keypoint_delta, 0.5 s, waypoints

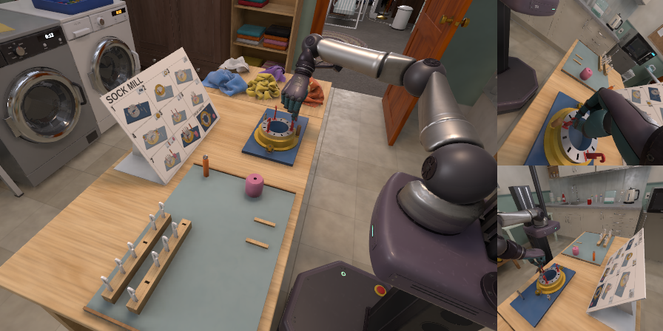R 195 497 816, -2 100 -4, -44 -5 -90, 0, tips 16 40 124, 17 55 125, 7 45 62, -10 43 56, -22 42 51. Base. Camera 624, 5 67 74, 100 -7 0

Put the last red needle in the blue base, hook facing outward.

R500481499502501505497501495t500492500i499507500m500498503r500499502l500500502 B500500500
